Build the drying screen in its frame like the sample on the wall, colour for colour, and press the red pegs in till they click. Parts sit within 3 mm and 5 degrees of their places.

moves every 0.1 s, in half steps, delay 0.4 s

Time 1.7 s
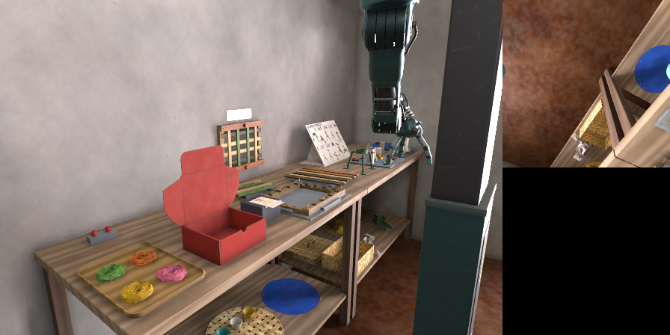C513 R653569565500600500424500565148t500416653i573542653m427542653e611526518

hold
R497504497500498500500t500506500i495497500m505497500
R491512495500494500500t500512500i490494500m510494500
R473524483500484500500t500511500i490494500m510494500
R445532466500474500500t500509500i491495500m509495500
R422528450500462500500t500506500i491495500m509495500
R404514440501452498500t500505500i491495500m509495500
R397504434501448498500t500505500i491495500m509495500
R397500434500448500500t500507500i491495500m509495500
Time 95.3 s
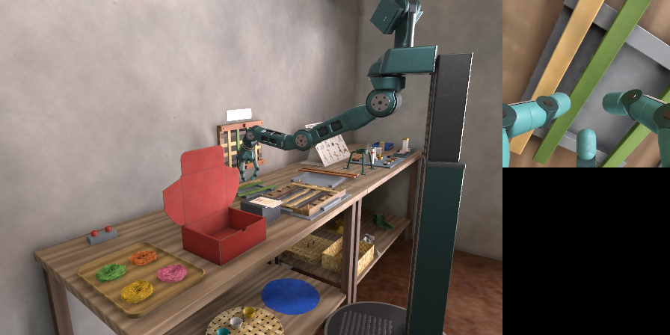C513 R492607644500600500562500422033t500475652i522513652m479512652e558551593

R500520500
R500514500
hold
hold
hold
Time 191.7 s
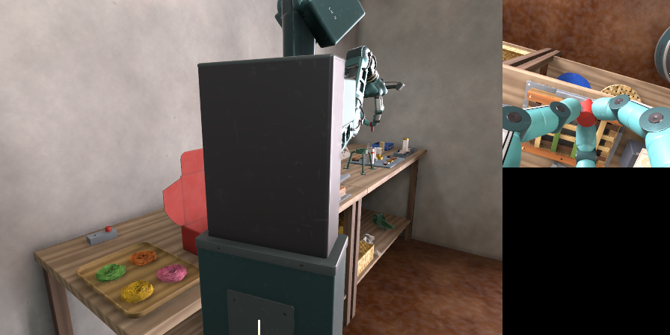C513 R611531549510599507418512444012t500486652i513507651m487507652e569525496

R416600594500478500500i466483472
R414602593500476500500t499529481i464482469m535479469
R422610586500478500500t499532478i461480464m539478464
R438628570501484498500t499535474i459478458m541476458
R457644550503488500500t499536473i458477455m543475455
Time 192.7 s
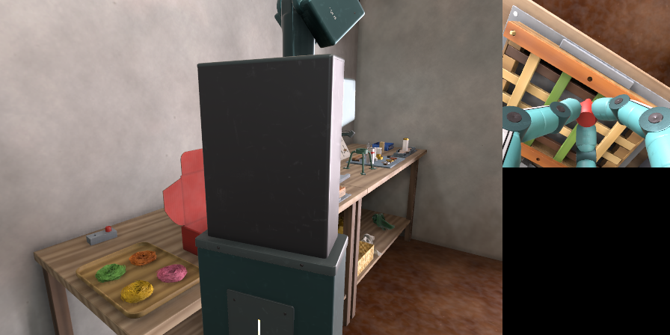C513 R580580582508599509438512423012t500486652i513507651m487507652e549550504

Rt499526484i466483472m533480472
Rt499526484i466483472
Ri466483472
R500502500499500502500i466483472
R500506500499500504500i466483472
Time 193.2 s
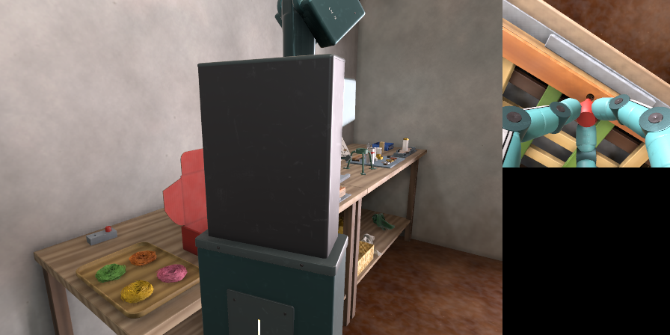C513 R579601583508599510438512422012t500486652i513507651m487507652e548562502

R499508502499500507500i466483472
R499508502499500507500i466483472
R499508502499500504500i466483472
R500510500i466483472
R500510500i466483472
R500512500i466483472
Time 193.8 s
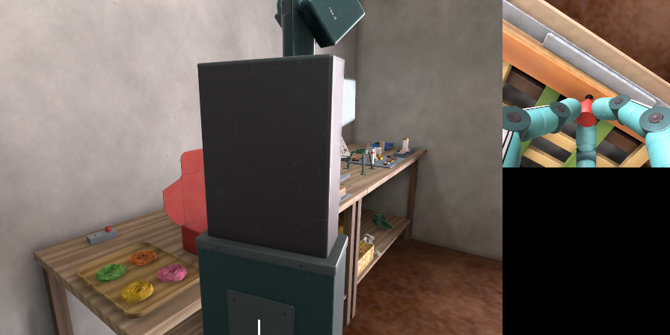C513 R579602583504600509438509422012t500486652i513507651m487507652e549561502

R500512500t499527484i466483472
R500512500t499527484i466483472
R500512500t499528482i464482469m535479469
R500516500t499532478i461480464m538477464
R500518500t499535475i459478458m541476458
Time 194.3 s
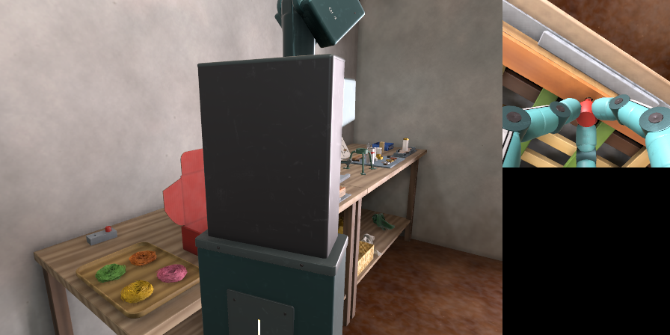C513 R579605584503600508438508422012t500486652i513507651m487507652e550561502

R499520502t499536473i457477455m542475455
R499516502t499536473i457477455
R500518500t499536473i458478456
R500522500t499536473i458478456
R500526500t499536473i458478456
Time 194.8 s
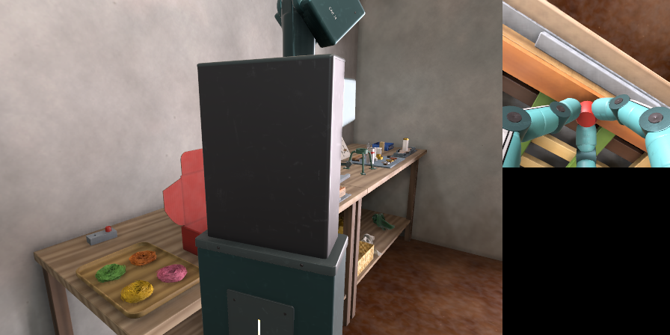C513 R579607583503600509438509422012t500486652i513507651m487507652e550562502

R500526500t499536473i458478456
Ri458478457m542475456
Rt499536473i458478457m542475456
Rt499536473i458478457m542475456
Rt499536473i458478457m542475456
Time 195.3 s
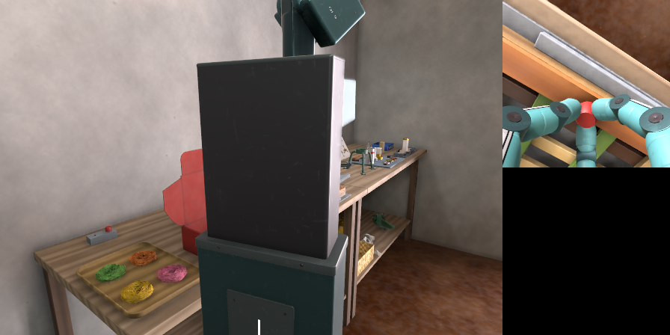C513 R579608584503599510438510422012t500486651i512507651m487507651e550562502

Rt499536473i458478457m542475456
R500528500t499536473i458478457m542475456
Rt499536473i458478457m542475456
R500530500t499536473i458478457m542475456
R500532500
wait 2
R500512500
R500502500t500529481i466480471m535480470
R500500500t500511495i487492493m514492493
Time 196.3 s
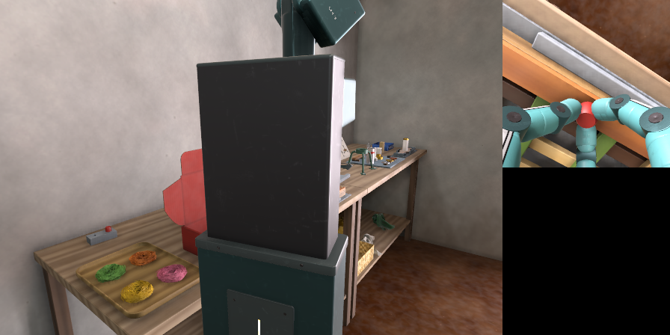C513 R579609584503599510438509422012t500486651i512507651m487507651e550563502

Rt500499500i499500500m500500501
Rt500499500i501500500m499500500
Rt500499499i501500499m499501499
Rt500499499i501501499m499501499
Rt500495499i504502499m495503499
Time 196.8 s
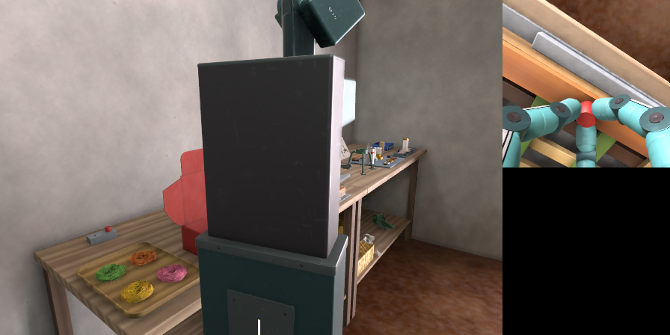C513 R579608584503600509438508422013t500485652i513508651m487508652e550563502

Rt500493501i506503501m494503500
hold
Rt500497501
hold
hold
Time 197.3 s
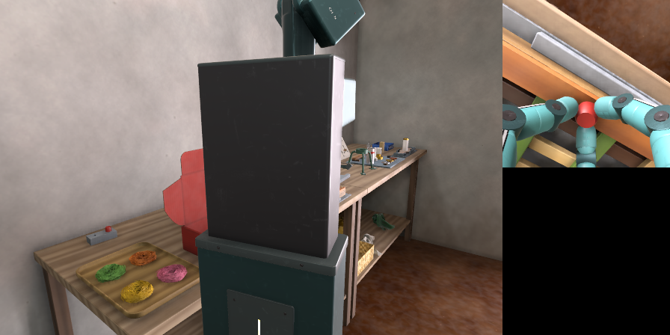C513 R579609583503600508438508422022t500481651i516509651m483510652e550563502

R500492500
R498480499
R496454492
R494430479
R489414457
R484408438
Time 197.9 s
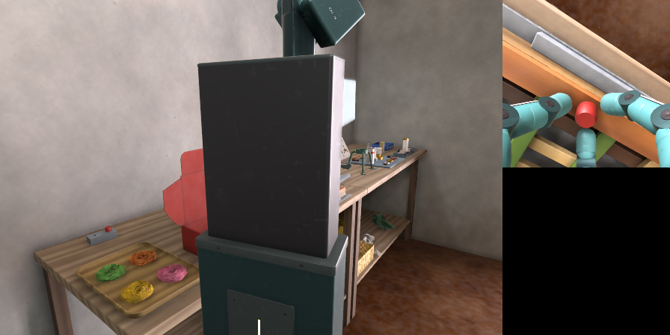C513 R579608583503600508438508422031t500476653i520512652m479512652e550562502

R482406434
R484406443
R491406464
R495404483
R498404496
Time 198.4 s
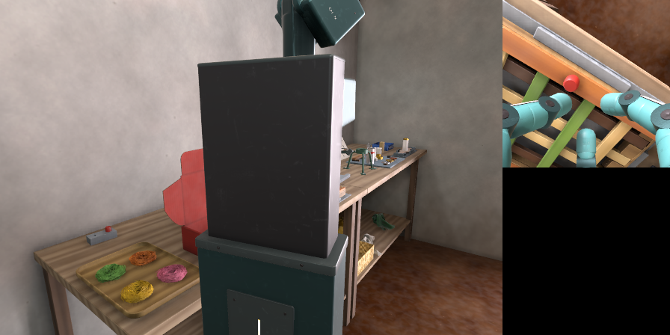C513 R577590575503600509438509422031t500476653i520512652m479512652e549567501

R500406500
R500406500
R500406500
R500404500
R500406500
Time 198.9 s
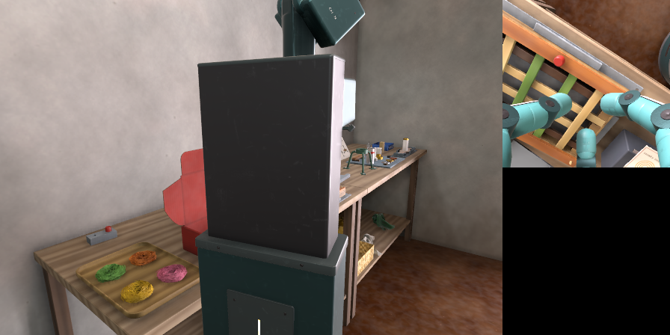C513 R574562567503600509438509422031t500476653i520512652m479512652e550551504

R500412500
R500422500
R500444500
R500468500
hold
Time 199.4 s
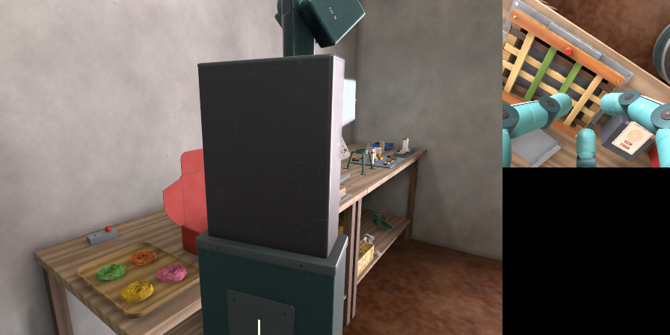C513 R574539567503600508438508422031t500476653i520512652m479512652e550531505

hold
hold
hold
B499500500
B490500501
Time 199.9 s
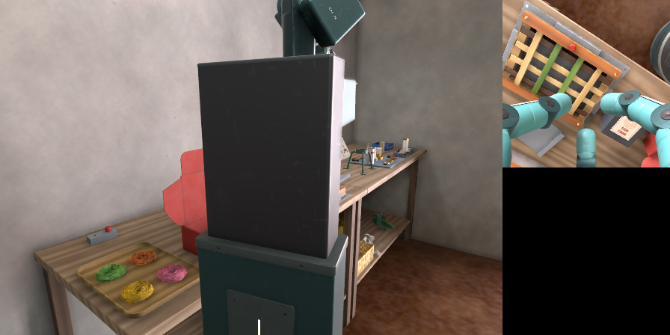C513 R574526567503600508438508422031t500476653i520512652m479512652e549516502

B477500502
R497494495500500500500 B466500503
R494490488 B467500503
B478500503
B492500503
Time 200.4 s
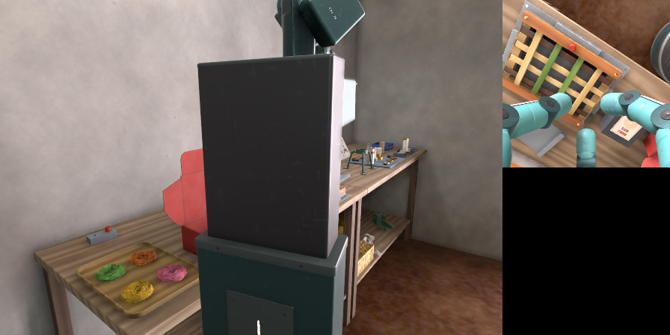C513 R574527566503600508438508422031t500476653i520512652m479512652e547516498

B500500508
B502500516
B501500525
R491492492 B500500533
B500500541
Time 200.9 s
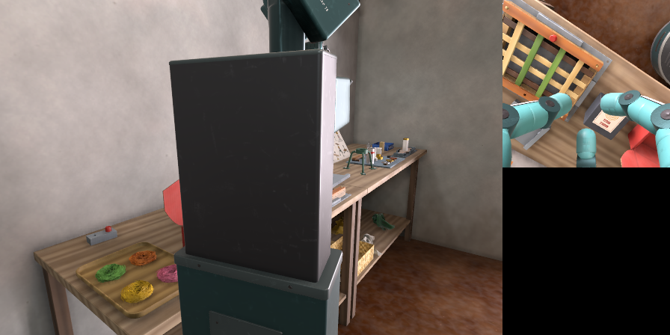C513 R566526554503600509439509421031t500476653i520512652m479512652e542516490

B500500548
R501504506 B500500555
B500500562
B500500567
B500500572
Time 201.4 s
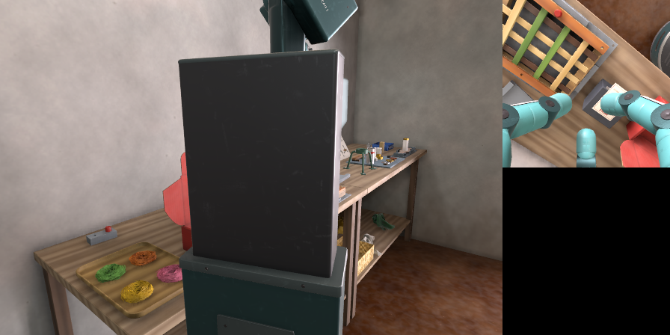C513 R550526559502600509447508416031t500476653i520512652m479512652e532516492

B500500575
R500500500 B500500579
B500500581
R498500499 B500500584
B500500584
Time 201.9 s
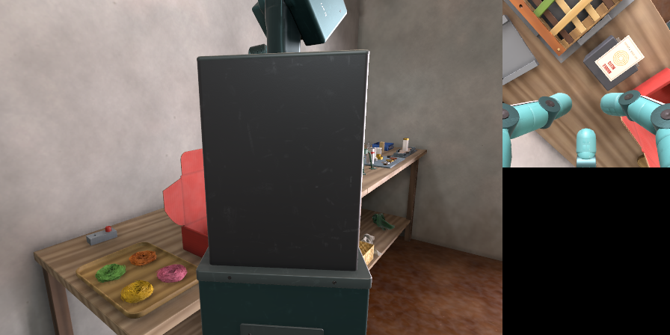C513 R509526563500600509468508406031t500476653i520512652m479512652e508515494

B500500584
B500500583
B500500581
B500500578
B500500574
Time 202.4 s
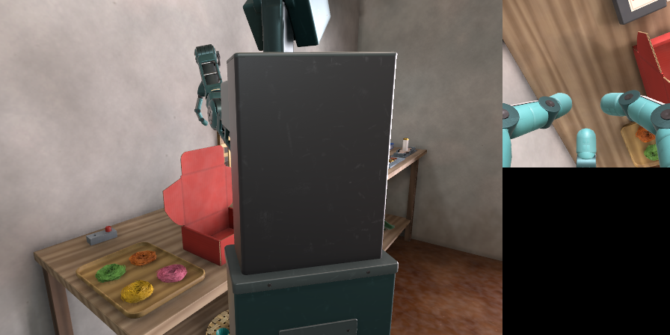C513 R453526552497600508501508400031t500476653i520512652m479512652e472516485

B500500569
B500500564
B500500558
B500500552
R502500501 B500500545
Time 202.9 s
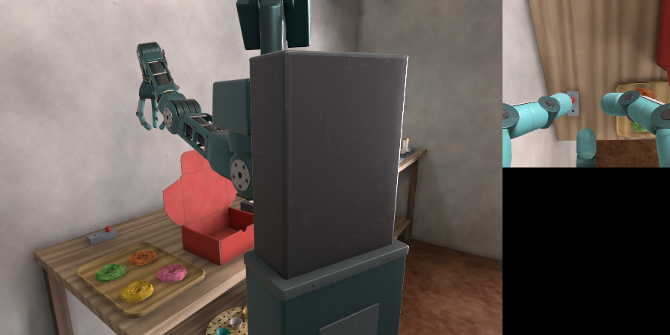C513 R409526527495600507530508405031t500476653i520512652m479512652e447516469

B500500537
B500500529
R503498503 B500500520
B500500512
R503500503
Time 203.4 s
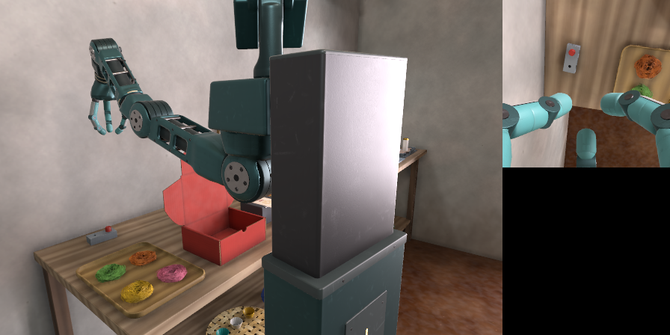C513 R384526504494600506548508413031t500476653i520512652m479512652e434516455

hold
hold
hold
hold
R504508498500502500500
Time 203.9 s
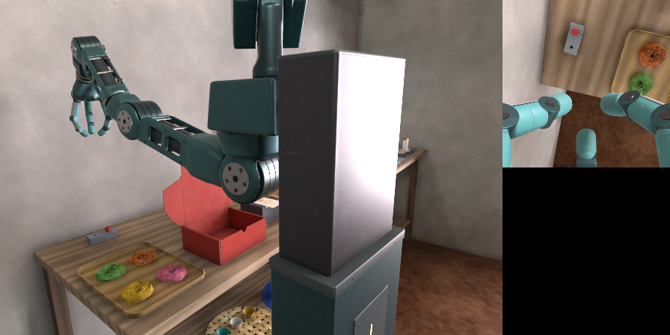C513 R379526497493600505553508415031t500476653i520512652m479512652e431516452

R510520500500504500500
R515546507503508500500
R516570518506514499500
R495586545506520499500
R471590567506522499500
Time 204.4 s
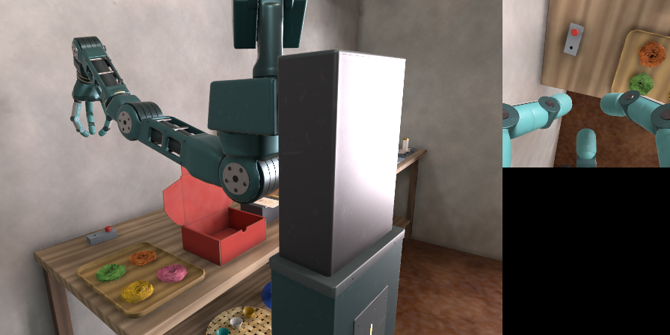C513 R380527497493600505552508415031t500476653i520512652m479512652e431520453

R465582562506518499500
R468572549503512500500
R467564543503508500500
R472572534504506501500
R482590519
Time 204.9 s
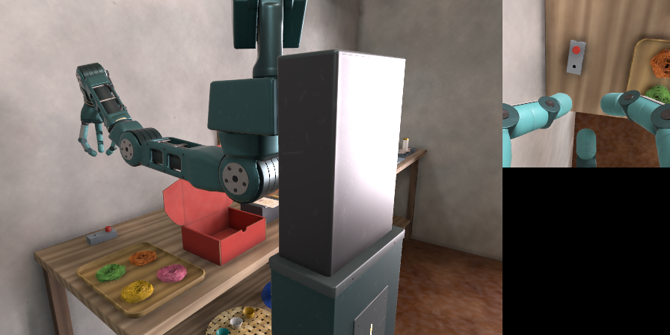C513 R378547508495599511538512408031t500476653i520512652m479512652e430533455

R491602508
R495600503
R499594502
R500592500
R501590498
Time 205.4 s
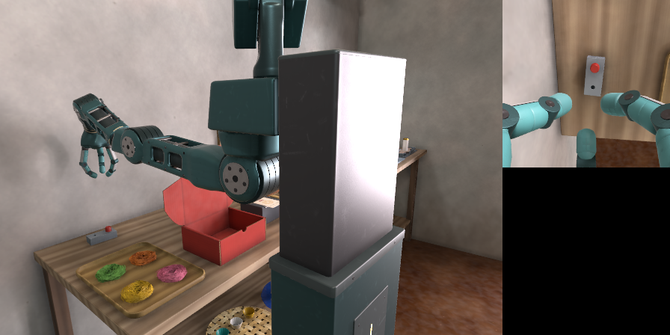C513 R372566516496599513533514407031t500476653i520512652m479512652e430534456

R500586500
R500568500
R500542500
R500518500
hold
